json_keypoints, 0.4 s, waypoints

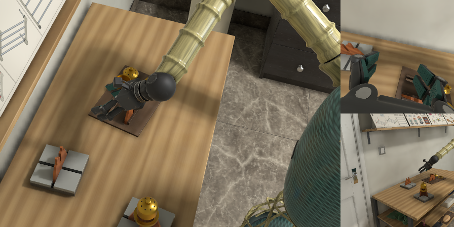R 789 108 165, 73 4 -68, 5 -100 0, 94. Base. Camera 299 1097 1473, 17 -62 -77, -91 -40 11
{"arm": {"points": [701.1, 102.9, 247.1, 785.9, 164.7, 165.4, 792.0, 50.6, 165.3]}, "base": [0.0, 0.0, 0.000]}

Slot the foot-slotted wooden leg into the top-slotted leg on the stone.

{"arm": {"points": [670.7, -6.8, 232.3, 759.2, 50.2, 149.4, 755.8, -68.8, 149.5]}, "base": [0.2, 0.0, 0.000]}
